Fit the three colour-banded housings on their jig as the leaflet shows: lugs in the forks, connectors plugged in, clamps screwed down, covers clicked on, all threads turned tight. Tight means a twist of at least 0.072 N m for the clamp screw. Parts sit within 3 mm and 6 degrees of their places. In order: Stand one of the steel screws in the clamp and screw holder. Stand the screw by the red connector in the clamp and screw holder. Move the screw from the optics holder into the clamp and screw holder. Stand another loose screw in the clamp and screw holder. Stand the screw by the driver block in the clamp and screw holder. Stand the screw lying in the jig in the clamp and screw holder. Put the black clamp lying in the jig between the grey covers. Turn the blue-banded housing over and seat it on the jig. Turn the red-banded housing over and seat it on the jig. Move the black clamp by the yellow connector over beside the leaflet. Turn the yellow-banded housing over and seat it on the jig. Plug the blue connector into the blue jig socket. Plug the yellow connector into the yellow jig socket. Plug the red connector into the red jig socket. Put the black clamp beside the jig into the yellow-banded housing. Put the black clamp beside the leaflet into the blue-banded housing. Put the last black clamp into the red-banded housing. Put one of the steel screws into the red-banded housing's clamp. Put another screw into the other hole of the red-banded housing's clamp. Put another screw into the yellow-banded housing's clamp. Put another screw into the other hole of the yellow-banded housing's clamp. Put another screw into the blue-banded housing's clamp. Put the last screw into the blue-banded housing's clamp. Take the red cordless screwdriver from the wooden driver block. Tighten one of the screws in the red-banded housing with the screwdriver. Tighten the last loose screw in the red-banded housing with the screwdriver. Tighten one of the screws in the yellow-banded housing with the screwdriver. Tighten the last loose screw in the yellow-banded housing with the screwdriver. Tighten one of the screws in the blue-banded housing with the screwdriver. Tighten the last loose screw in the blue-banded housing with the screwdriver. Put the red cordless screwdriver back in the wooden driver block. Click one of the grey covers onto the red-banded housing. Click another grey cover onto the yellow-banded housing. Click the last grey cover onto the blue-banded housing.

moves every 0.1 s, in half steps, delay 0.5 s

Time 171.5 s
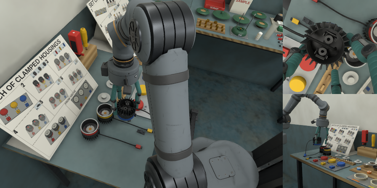C551 R502651361504599488440493420082e515547325

R533500606e520542583
R534500604e523542585
R534500604
R534502604
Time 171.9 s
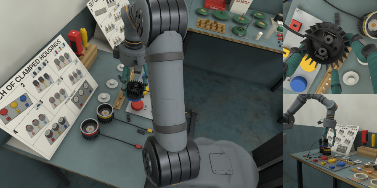C551 R510651384504599488440493420082e518554343

R529514594
R525528579
R517540554
R508542532
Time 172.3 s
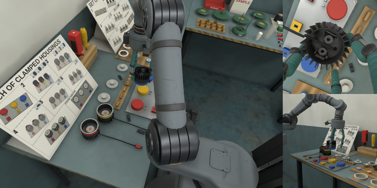C551 R518651407505599487440493420082e523563362

R500528514
hold
hold
hold
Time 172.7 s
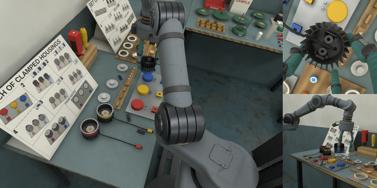C551 R524655426505599487440493421082e529574378

hold
hold
hold
hold
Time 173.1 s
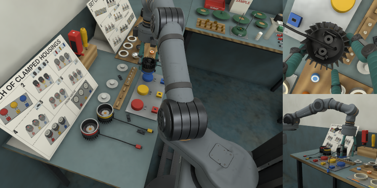C551 R525660429504599489440493420082e529577379

hold
hold
hold
hold
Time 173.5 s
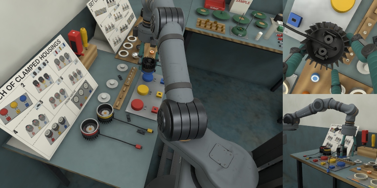C551 R525660428504599489440493420082e529576379

hold
R504518501
R509538501
R509546501501502498500
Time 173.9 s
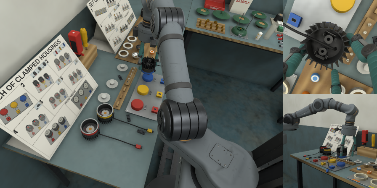C551 R525660428504599489440493420082e529576379

R507540500
R506530499
R503520499
R500516500
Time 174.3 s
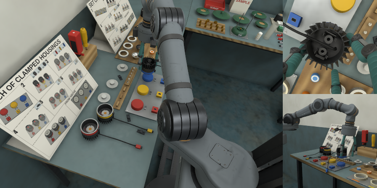C551 R525663428504599488440493420082e530579380

R498514499
R500512500
R500510500
R500510500
